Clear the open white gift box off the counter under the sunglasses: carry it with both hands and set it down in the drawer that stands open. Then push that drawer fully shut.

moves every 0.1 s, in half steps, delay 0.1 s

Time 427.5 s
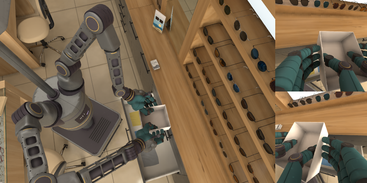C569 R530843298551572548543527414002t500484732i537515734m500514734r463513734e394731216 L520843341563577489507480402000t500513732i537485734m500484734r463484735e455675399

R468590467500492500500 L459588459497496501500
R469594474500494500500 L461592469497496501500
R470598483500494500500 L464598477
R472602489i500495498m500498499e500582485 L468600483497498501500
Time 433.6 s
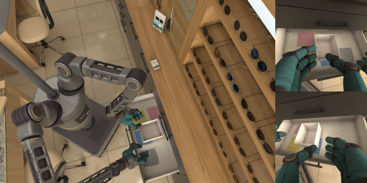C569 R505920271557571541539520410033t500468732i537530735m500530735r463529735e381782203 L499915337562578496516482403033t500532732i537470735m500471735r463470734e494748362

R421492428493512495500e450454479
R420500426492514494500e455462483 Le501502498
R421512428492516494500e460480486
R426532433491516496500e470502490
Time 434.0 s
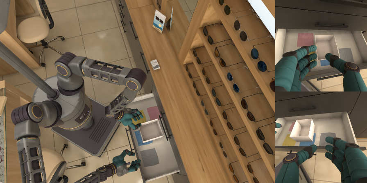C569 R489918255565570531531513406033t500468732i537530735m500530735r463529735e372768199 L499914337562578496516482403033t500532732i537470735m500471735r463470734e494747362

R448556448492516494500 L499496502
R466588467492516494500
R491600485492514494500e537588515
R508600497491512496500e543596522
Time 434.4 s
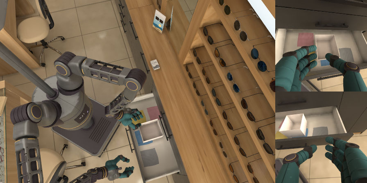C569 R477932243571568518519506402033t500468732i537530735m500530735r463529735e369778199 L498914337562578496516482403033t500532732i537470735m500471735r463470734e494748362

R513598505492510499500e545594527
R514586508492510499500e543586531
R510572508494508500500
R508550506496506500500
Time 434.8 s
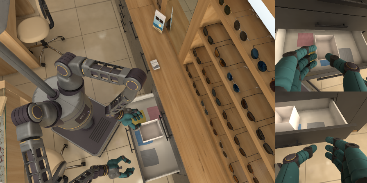C569 R479952243574567511513501401033t500468732i537530735m500530735r463529735e374797203 L499914337562578496516482403033t500532732i537470735m500471735r463470734e494748362

R506522502
hold
hold
hold
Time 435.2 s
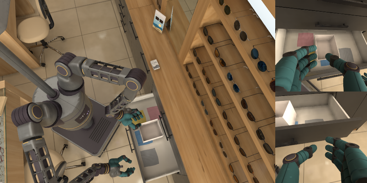C569 R480957243574566509511500401033t500468732i537530735m500530735r463529735e376800205 L499914337562578496516482403033t500532732i537470735m500471735r463470734e494748362

hold
hold
R501498503 L499498502
R503500503 L501498503
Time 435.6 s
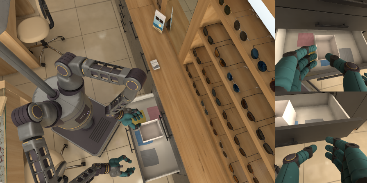C569 R480957243574567508511500401033t500468732i537530735m500530735r463529735e377799205 L499914337562578496516482403033t500532732i537470735m500471735r463470734e494748362

hold
hold
L499498502
hold
R505496504
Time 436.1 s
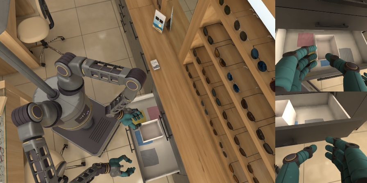C569 R480957244574567508511500401033t500468732i537530735m500530735r463529735e377799205 L499914337562578496516482403033t500532732i537470735m500471735r463470734e494748362

R517498507
R530500512
R538502513
R545500517e534512518
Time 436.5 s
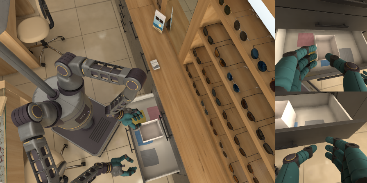C569 R486958245574567509511500401033t500468732i537530735m500530735r463529735e382800207 L499914337562578496516482403033t500532732i537470735m500471735r463470734e494748362

R553500518e538512522
R565498525e551510530
R588496532e565508538
R601496533e574510546
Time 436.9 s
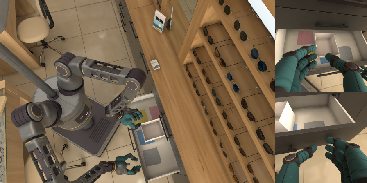C569 R496959248574566508510500401033t500468732i537530734m500530735r463529735e387802210 L499914337562578496516482403033t500532732i537470735m500471735r463470734e494748362

R607496536e578510552
R607494536e578508556
R608494536i500501502e575512559
R607494536i500501502e572514562
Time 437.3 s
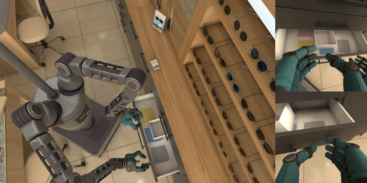C569 R516959254574566508510501401033t500468732i537529734m500530735r463529735e400804219 L499914337562578496516482403033t500532732i537470735m500471735r463470734e494748362

R607496536i500502502e568516565
R607496536e568520571
R607494536e564522574
R605494535e559524577
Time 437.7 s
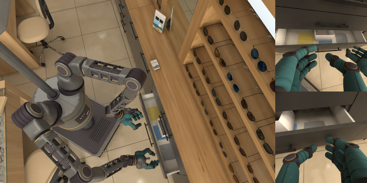C569 R540959261574567509511501401033t500468732i537529734m500530735r463529735e415809234 L499914337562578496516482403033t500532732i537470735m500471735r463470734e494748362

R597494532e554528574
R587494530i500503502e549526575
R573494524
R559494520
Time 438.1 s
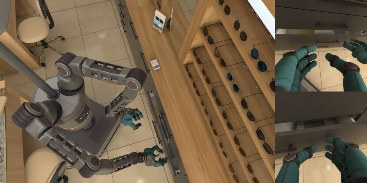C569 R556958265574567509511501401033t500468732i537529735m500530735r463529735e423812243 L499914337562578496516482403033t500532732i537470735m500471735r463470734e494748362

R546496515e525518554
R538496512i500503501e521518548
R534494512e513524538
R532494511e506528533
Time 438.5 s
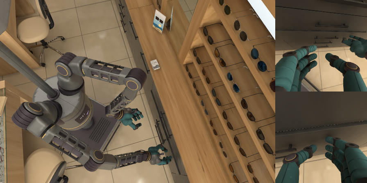C569 R565959268574567508511501401033t500468732i537529735m500530735r463529735e428815253 L499914337562578496516482403033t500532732i537470735m500471735r463470734e494748362

R528494510e503532529
R521494507i500503501e501526524
R518492510e499524519
Ri500505503e498520514
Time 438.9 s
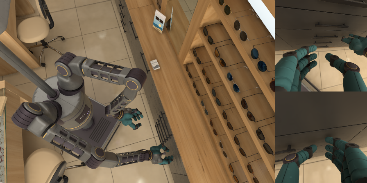C569 R568959268574566507509501400033t500468732i537527733m500530735r463529735e429818257 L499914337562578496516482403033t500532732i537470735m500471735r463470734e494748362

Ri500506504
R515490511i500507504
R508488508t500495500i500513504m500505500r500505500 L498496499
R494486504t500489500i500521504m500511500r500511500
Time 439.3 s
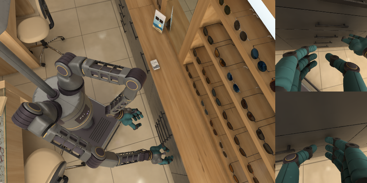C569 R568959268575566507509500400033t500468732i537527733m500530735r463530735e430818257 L499914337562578496516482403033t500532732i537470735m500471735r463470734e494748362

R471482497t500484500i500523503m500516500r500516500e493478471
R443478487t500482500i500528500m500517500r500517500e488458450
R422472480i500510499e483442437 L497496501
R413460475i500501499e479434431
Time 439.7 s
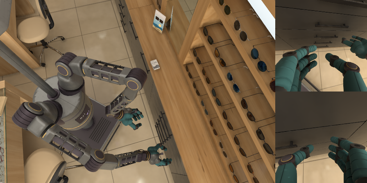C569 R559955266575566507510499400070t500449732i537557736m500548735r463548735e429807249 L499914337562578496516482403033t500532732i537470735m500471735r463470734e494748362

R416450478i500494499e477428434
R422438479e476424438
R430436482e474428444
R439438481e471434449
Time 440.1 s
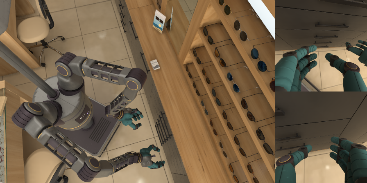C569 R542944261575566507510499400076t500446732i537551735m500551735r463550735e425789237 L499914337562578496516482403033t500532732i537470735m500471735r463470734e494748362

R451448488e477448462
R464460492e481464473
R476474495e486484481
Re491498490
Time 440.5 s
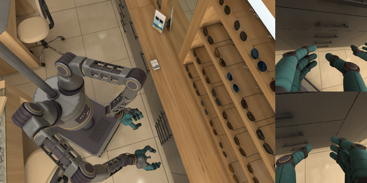C569 R535936260574567508510500401076t500446732i537551735m500551735r463550735e423780232 L499914337562578496516482403033t500532732i537470735m500471735r463470734e494748362

L498498499
hold
hold
hold
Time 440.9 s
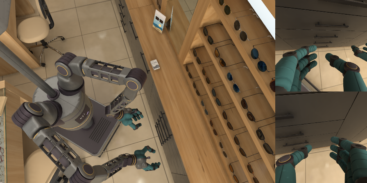C569 R534936259574567508511500401076t500446732i537551735m500551735r463550735e422779231 L499914337562578496516482403033t500532732i537470735m500471735r463470734e494748362

R497496501
R497494501
hold
hold
hold
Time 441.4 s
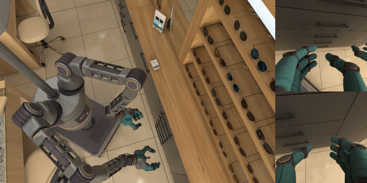C569 R534936259574567508511500401076t500446732i537551735m500551735r463550735e422779231 L499914337562578496516482403033t500532732i537470735m500471735r463470734e494748362

hold
hold
hold
hold
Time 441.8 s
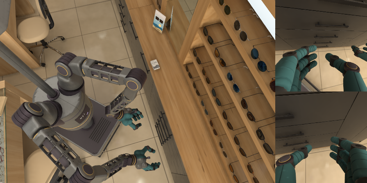C569 R534936259574567508511500401076t500446732i537551735m500551735r463550735e422779231 L499914337562578496516482403033t500532732i537470735m500471735r463470734e494748362

hold
hold
hold
hold
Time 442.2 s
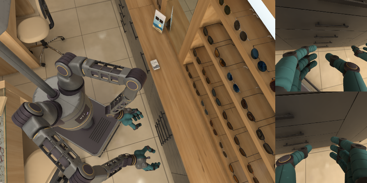C569 R534936259574567508511500401076t500446732i537551735m500551735r463550735e422779231 L499914337562578496516482403033t500532732i537470735m500471735r463470734e494748362

done
